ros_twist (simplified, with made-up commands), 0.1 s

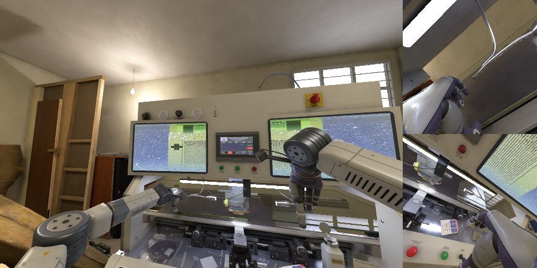R 624 17 185, 0 0 -100, 100 0 0, 96, tips 15 -12 123, 21 106 124, 4 106 125, -13 107 122, -28 104 102. L 746 576 50, 47 16 -87, -82 -27 -50, 40, tips 15 -10 117, 15 -85 118, 6 -43 75, -10 -40 66, -21 -39 60. Base. Camera 124 45 377, 85 52 10, 52 -85 0

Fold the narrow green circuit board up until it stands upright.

right_twist: {linear: {x: 0.000, y: 0.000, z: 0.000}, angular: {x: 0.00, y: 0.00, z: 0.00}}
right_gripper: {position: 0.096}
right_thumb: {thumb_x: 0.000, thumb_y: 0.000, thumb_z: 0.000}
right_index: {index_x: 0.000, index_y: 0.000, index_z: 0.000}
right_middle: {middle_x: 0.000, middle_y: 0.000, middle_z: 0.000}
right_ring: {ring_x: 0.000, ring_y: 0.000, ring_z: 0.000}
right_little: {little_x: 0.000, little_y: 0.000, little_z: 0.000}
left_twist: {linear: {x: 0.031, y: 0.013, z: 0.012}, angular: {x: 0.00, y: 0.00, z: 0.00}}
left_gripper: {position: 0.040}
left_thumb: {thumb_x: 0.000, thumb_y: 0.000, thumb_z: 0.000}
left_index: {index_x: 0.000, index_y: 0.000, index_z: 0.000}
left_middle: {middle_x: 0.000, middle_y: 0.000, middle_z: 0.000}
left_ring: {ring_x: 0.000, ring_y: 0.000, ring_z: 0.000}
left_little: {little_x: 0.000, little_y: 0.000, little_z: 0.000}
cmd_vel: {linear: {x: 0.000, y: 0.000}, angular: {z: 0.00}}
